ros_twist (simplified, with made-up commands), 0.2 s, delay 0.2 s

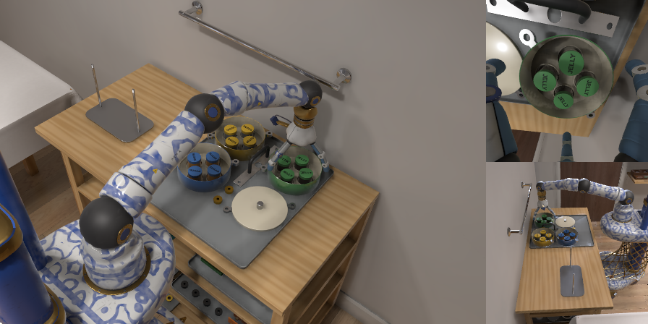R 683 -106 82, 0 0 -100, 94 -35 0, 142, tips 0 -98 135, 83 48 137, -86 49 136. Base. Camera -269 -582 1121, 57 41 -71, 62 -78 5

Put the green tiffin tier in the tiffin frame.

twist: {linear: {x: 0.000, y: -0.006, z: -0.088}, angular: {x: 0.00, y: 0.00, z: 0.00}}
gripper: {position: 0.142}
thumb: {thumb_x: 0.000, thumb_y: 0.000, thumb_z: 0.000}
index: {index_x: 0.000, index_y: 0.000, index_z: 0.000}
middle: {middle_x: 0.000, middle_y: 0.000, middle_z: 0.000}
cmd_vel: {linear: {x: 0.000, y: 0.000}, angular: {z: 0.00}}
